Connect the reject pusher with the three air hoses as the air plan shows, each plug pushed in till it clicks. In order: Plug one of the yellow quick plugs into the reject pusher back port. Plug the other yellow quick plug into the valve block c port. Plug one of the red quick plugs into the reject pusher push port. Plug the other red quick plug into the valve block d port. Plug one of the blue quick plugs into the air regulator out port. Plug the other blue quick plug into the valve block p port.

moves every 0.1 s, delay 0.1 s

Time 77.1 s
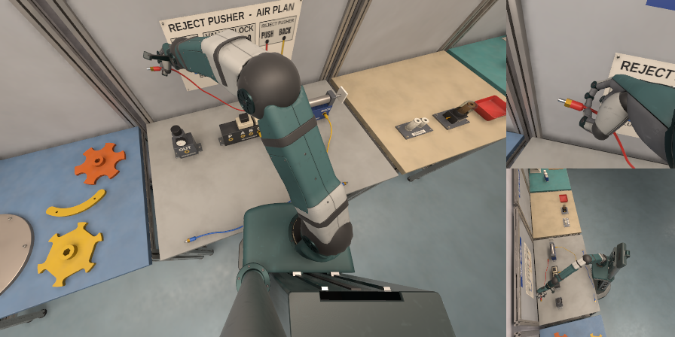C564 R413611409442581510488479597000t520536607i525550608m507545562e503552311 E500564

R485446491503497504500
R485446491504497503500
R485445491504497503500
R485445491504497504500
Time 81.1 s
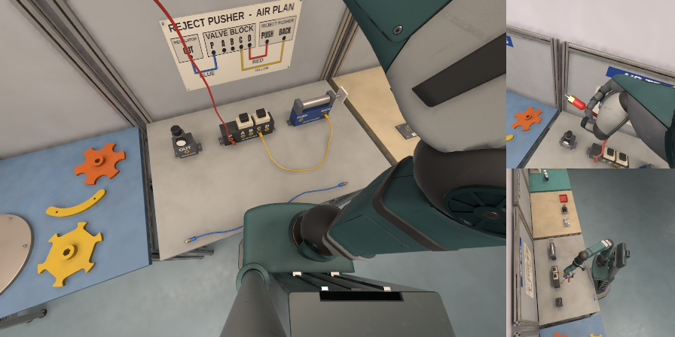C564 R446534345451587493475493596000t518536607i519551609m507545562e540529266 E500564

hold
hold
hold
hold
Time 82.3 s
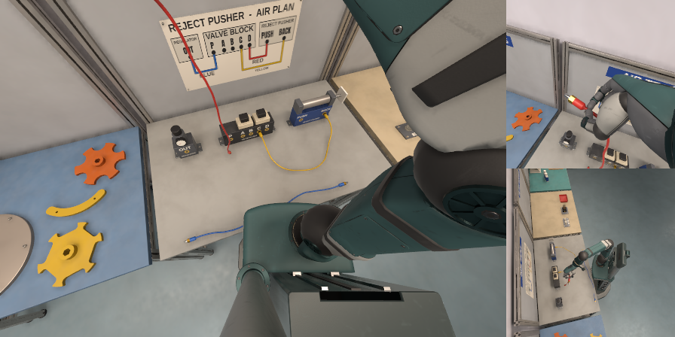C564 R446534345451587493475493596000t518536607i519551609m507545562e540529266 E500564

R495493468496495497500
R496494462494494496500
R511501468491498493500t501511494i502490493m500500501
R529511480489504491500t501512493i502489492
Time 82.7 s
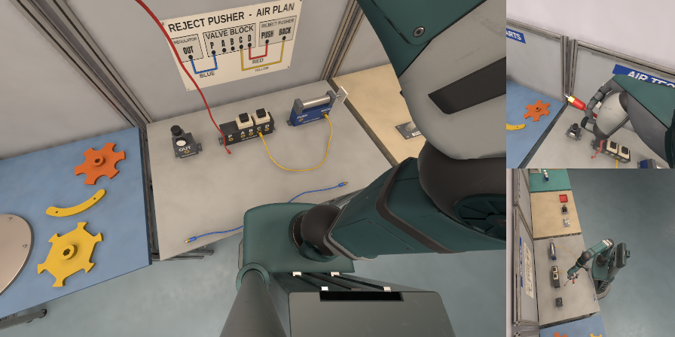C564 R445532336454588487470498595000t518536607i519551609m507545562e541529265 E500564

R542519498489510492500t502514492i503487491
R548523511490514493500t502516491i503486490
R550525520491516493500t502517489i503485488
R550526523491517494500t502519488i504483487
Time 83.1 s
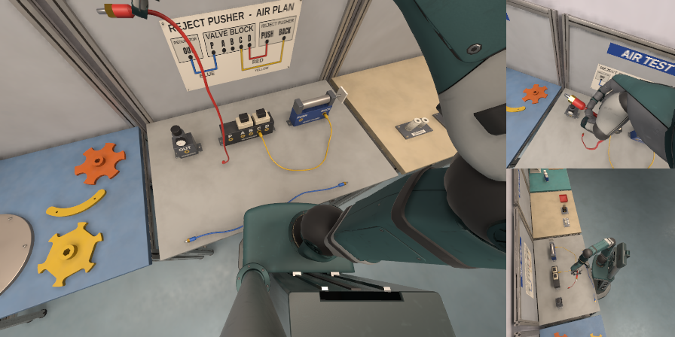C564 R459538330461589478481516597000t518537607i519551608m507545563e546530260 E500564

R551526524491518494500
R552526523491518494500
R551529523492518495500
R550532523492518496500
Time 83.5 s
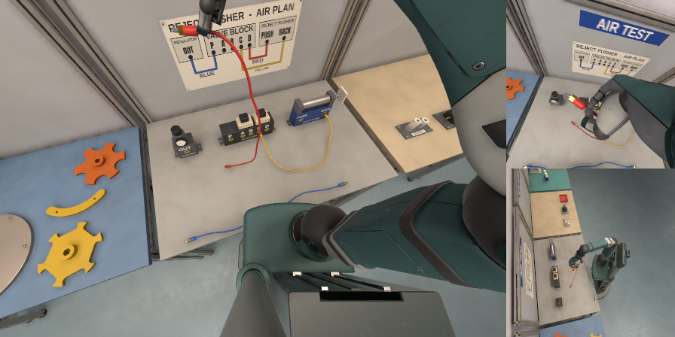C564 R478549338462589475506529595000t518537607i519551608m507545563e547530256 E500564

R549536522492518496500
R547539521492517497500
R546541521494516498500
R545542520495516498500
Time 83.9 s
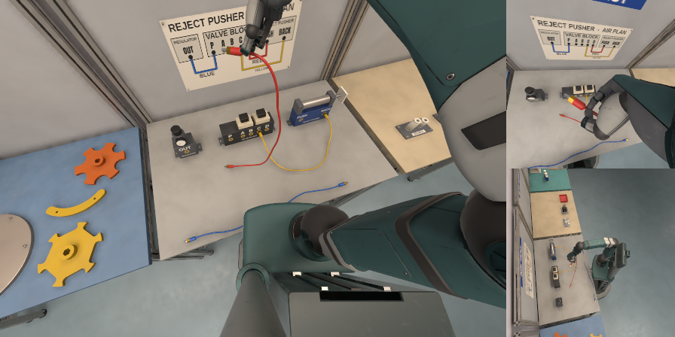C564 R496563346460588475530539587000t518537607i519551608m507545563e545531253 E500564

R545542519496517499500
R545542519498517500500
R545542519501516500500
R545542518502516501500
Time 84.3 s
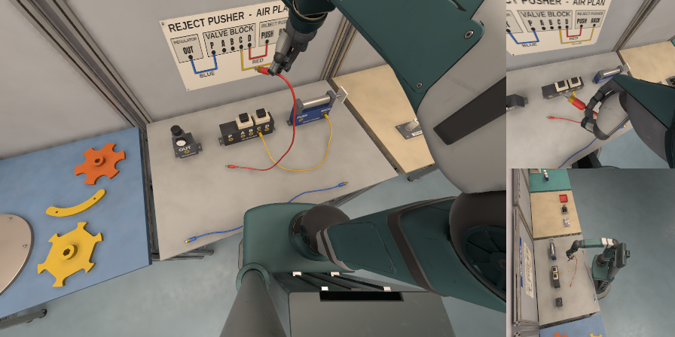C564 R511580353455587479550544575000t517537607i519551608m507545563e543530253 E500564

R545543517503516501500
R545543517504515501500
R544543517505514500500
R542544516505514500500
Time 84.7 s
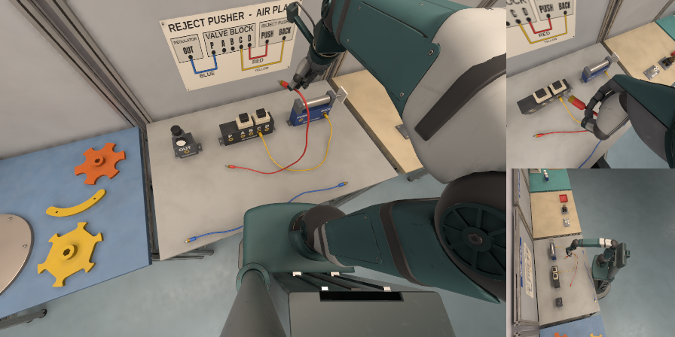C564 R527597360450586492564543564000t517537607i519551608m507545563e540530255 E500564

R539547515505513500500
R537549514505512500500
R535550512504511500500
R534551512504511500500
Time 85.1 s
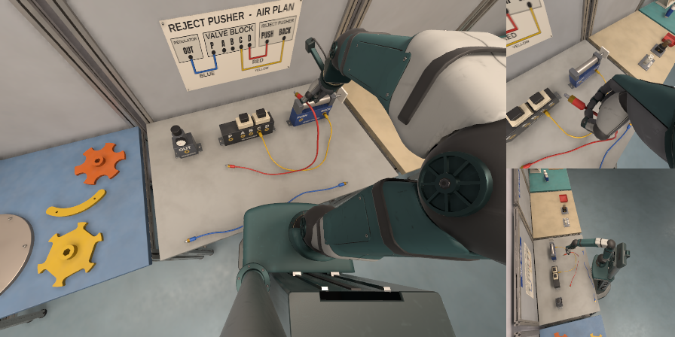C564 R541616367449586506574540554000t518537607i519551608m507545563e540530262 E500564

R532552511504511500500
R531552511504510500500
R530552511504509500500
R528553512504508500500
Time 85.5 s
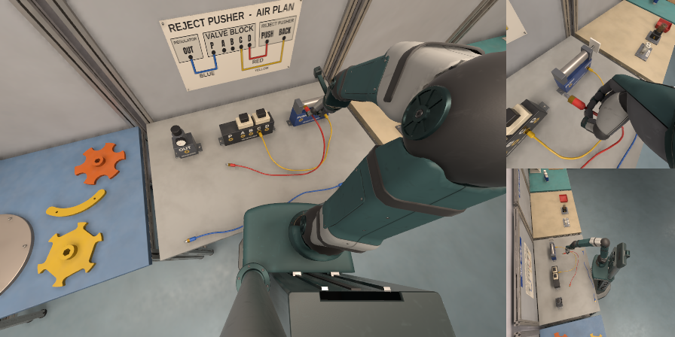C564 R551634371450585516580539546000t518537607i519551608m507545563e542530277 E500564

R524555512505506499500
R520557513506504499500
R515557515507503498500
R512556517506502498500
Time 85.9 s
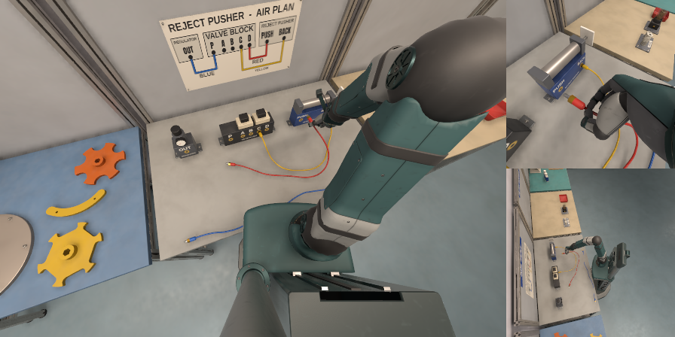C564 R561658378452584526584536540000t518537608i519551608m507545563e548536297 E500564

R509552522505501498500
R507547526504500499500
R504535524502499499500
R503523518
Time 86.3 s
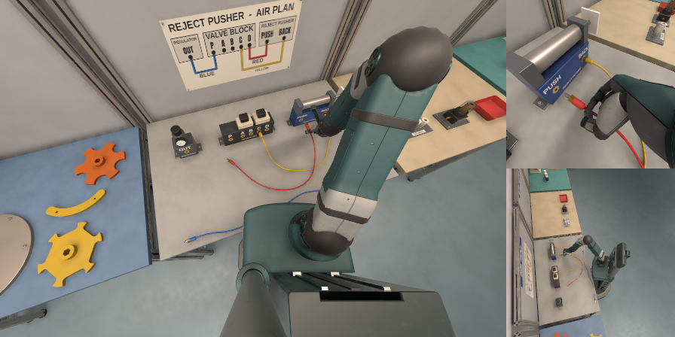C564 R564677385453583531585532541000t518537608i519551608m507545563e555549318 E500564

R502512512
R502507507
R501504503t501515490i503486490m500500499
Rt500511494i502490494
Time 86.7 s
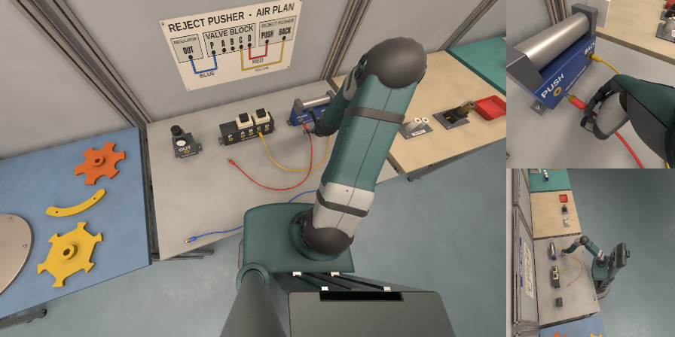C564 R565686392453583532585532542000t518536608i519551608m507545563e556555324 E500564

Rt500510494i502491494
hold
Ri502491494
hold
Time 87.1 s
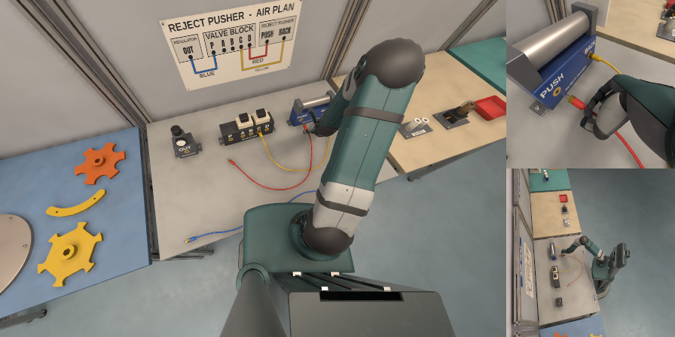C564 R565686392453583532585532542000t518536608i519551608m507545562e556555325 E500564

hold
R498499505498498500500
R497498509495497500500
R496498509m500500501
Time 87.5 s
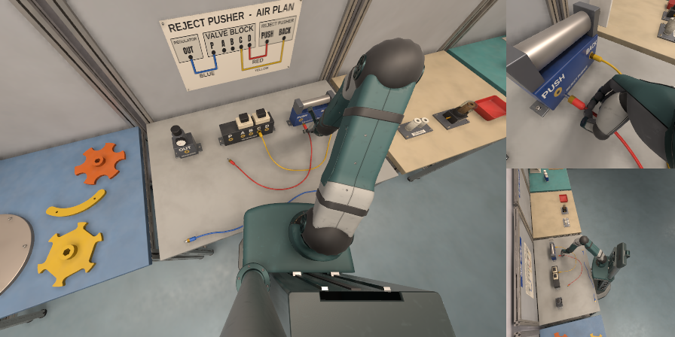C564 R565686394453583530584532543000t518536608i519551608m507545562e556555325 E500564

R497499506498499500500
R498499504
R499500505500500500500
R498500506
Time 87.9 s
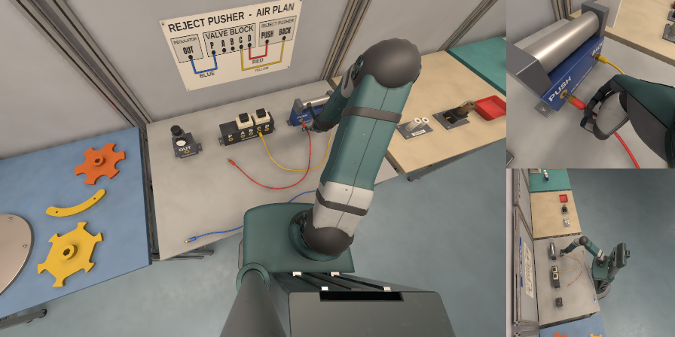C564 R564686396452584526583534543000t518536608i519551608m507545563e555556326 E500564

R498500505
R499500503500500500500
Rt500511494i502490494
Rt501513492i503489492
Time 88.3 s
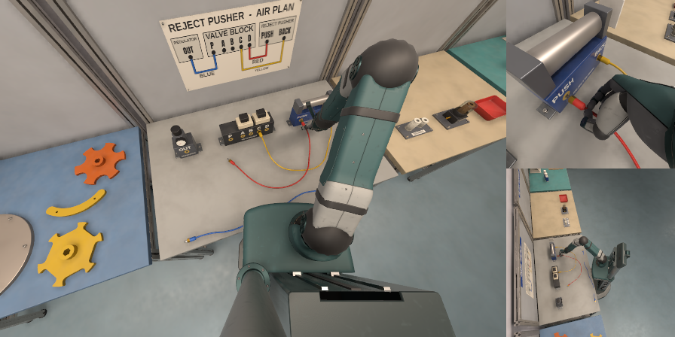C564 R563686397452584526583534543000t518536608i519551608m507545563e555556326 E500564

Rt501515491i503487491
R500499502t501517489i503485489
R499499504t502519488i504484488
R499500506
R498500507500500501500
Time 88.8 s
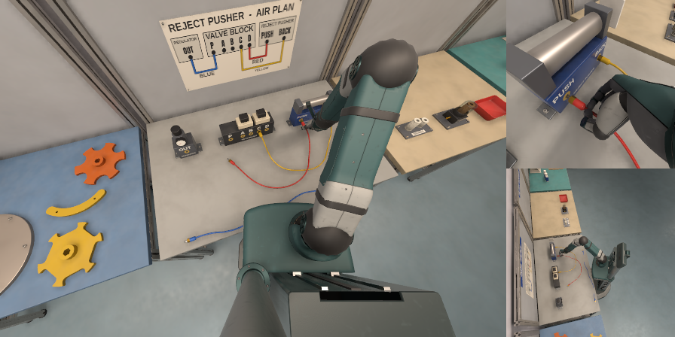C564 R563686398452584526583534543000t518536608i519551608m507545563e555557327 E500564

R498500508
R497499509
R497499510
R498499510
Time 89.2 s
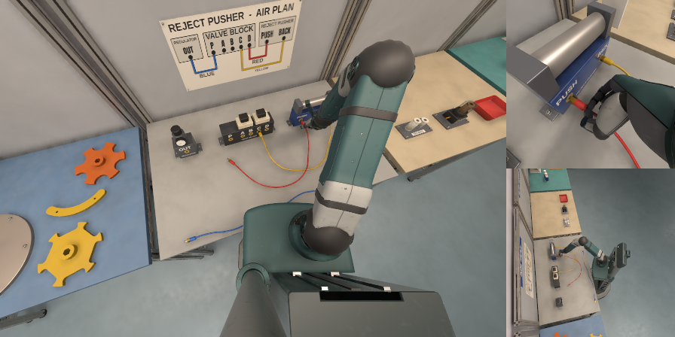C564 R562686400451583526583535543000t518536608i519551608m507545563e554557328 E500564

hold
R500500502
R501499499t502519488
R502500497
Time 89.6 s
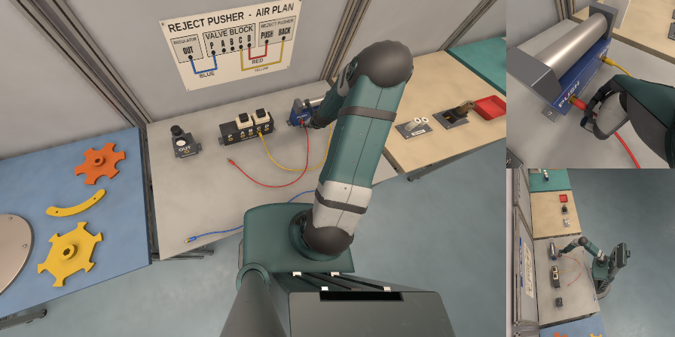C564 R562686400451583526583535543000t518536607i519551608m507545563e554558328 E500564

R502500497
R502500497
Rt501518489i503485489
R501499498500500500500t501515491i503487491m500500499
